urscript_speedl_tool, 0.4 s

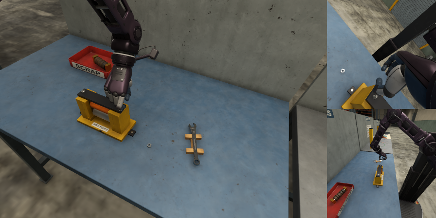R -94 404 396, -1 100 1, -21 1 -98, 11, tips 14 23 90, 14 56 92, 5 36 62, -8 33 55, -18 33 50. Base. Camera 573, 4 72 69, 100 -5 0

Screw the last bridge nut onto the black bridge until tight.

speedl(in_tool([0.139, 0.047, 0.207, -0.01, -0.02, -0.84]), a=5)
rq_move(220)
set_thumb([0.000, 0.000, 0.000])
set_index([0.000, 0.000, 0.000])
set_middle([0.000, 0.000, 0.000])
set_ring([0.000, 0.000, 0.000])
set_little([0.000, 0.000, 0.000])
set_base([0.000, 0.000, 0.000])
